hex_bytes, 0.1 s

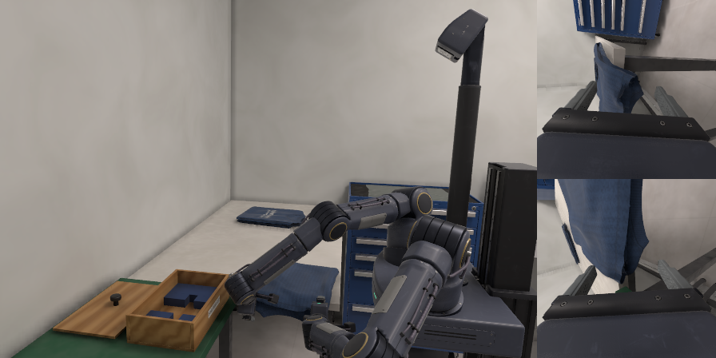R -36 610 1221, 15 56 81, -10 83 -55, 106. L 173 622 1143, 18 30 94, -5 95 -30, 100. Base. Camera 614, 0 17 99, 100 -2 0

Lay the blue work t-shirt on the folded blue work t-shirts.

7FA7D78468008008000968017FF84E8247FF7FD17C800800800
